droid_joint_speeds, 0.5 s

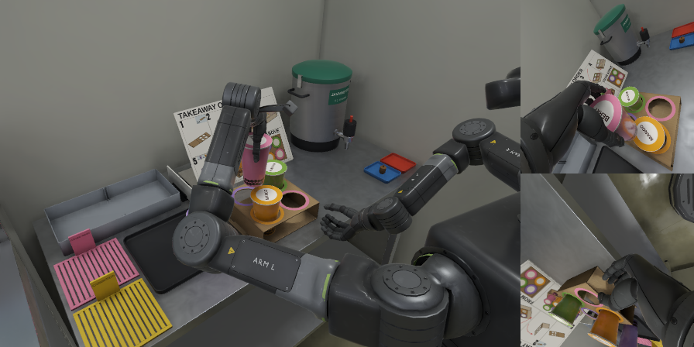R joints 91 21 -117 118 20 -70 -85, 489 -1 73, 92 39 -8, -3 -13 -99, 26, tips 15 27 124, 21 68 125, 4 67 126, -12 68 121, -27 70 109. L joints 82 38 -47 87 70 -79 8, 601 175 289, 11 -9 -99, -84 52 -15, 92, tips 16 8 124, 21 -109 123, 4 -89 127, -17 -84 124, -30 -104 102. Torso joints 264. Base. Camera -142 514 748, 75 -35 -56, -42 -91 0

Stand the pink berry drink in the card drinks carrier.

[0.00, 0.00, 0.00, 0.00, 0.00, 0.00, 0.00, 0.73, 0.000, 0.000, 0.000, 0.000, 0.000, 0.000, 0.000, 0.000, 0.000, 0.000, 0.000, 0.000, 0.000, 0.000, 0.000, 0.04, -0.34, -0.16, 0.10, -0.26, -0.01, 0.42, 0.20, 0.000, 0.000, 0.000, 0.000, 0.000, 0.000, 0.000, 0.000, 0.000, 0.000, 0.000, 0.000, 0.000, 0.000, 0.000, 0.001, 0.000, 0.000, 0.000]
